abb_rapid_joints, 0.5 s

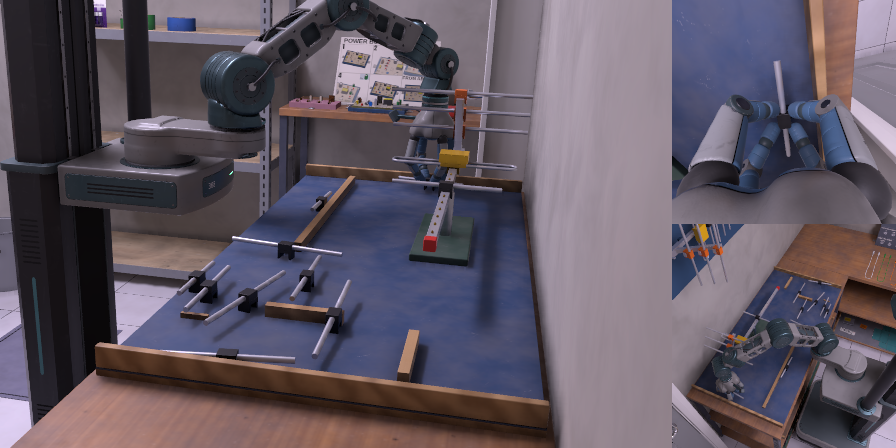R joints 3 -46 49 72 0 59 11, 580 326 43, 0 0 -100, 85 53 0, 25, tips 0 -21 157, 21 0 157, 0 23 158, -20 0 157. Torso joints 584. Base. Camera 696 -1388 445, -18 94 -29, 98 20 3
MoveAbsJ [2.7,-46.2,48.9,72.0,0.4,59.0,11.2], vmax, fine, tool0;
g_MoveTo 24.8;
Set_thumb [0.0,-20.9,157.1];
Set_index [20.8,0.0,156.7];
Set_middle [0.0,22.9,157.6];
Set_ring [-20.4,0.0,156.7];
Set_torso [583.9];
Set_base [0.0,0.0,0.0];

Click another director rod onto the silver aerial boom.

MoveAbsJ [5.9,-55.7,34.2,85.1,0.4,60.7,17.3], vmax, fine, tool0;
g_MoveTo 9.9;
Set_thumb [0.0,-13.1,153.2];
Set_index [10.6,0.0,151.8];
Set_middle [0.0,8.9,151.7];
Set_ring [-10.6,0.0,152.0];
